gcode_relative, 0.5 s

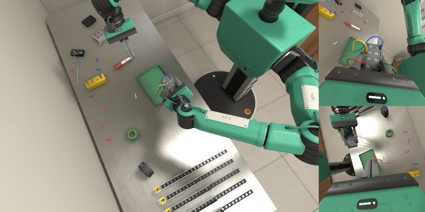R 616 -188 332, 1 49 -87, 96 -25 -14, 2. L 533 -29 219, -29 -84 -46, -90 7 43, 50. Base. Camera 782 293 988, -18 -33 -93, -82 57 -4

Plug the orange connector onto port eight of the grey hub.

T1 G91 G1 X-53.7 Y115.1 Z-11.5 A12.5 B12.8 C7.0 S0.2
T2 G91 G1 X0.0 Y0.0 Z0.0 A0.0 B0.0 C0.0 S39.6
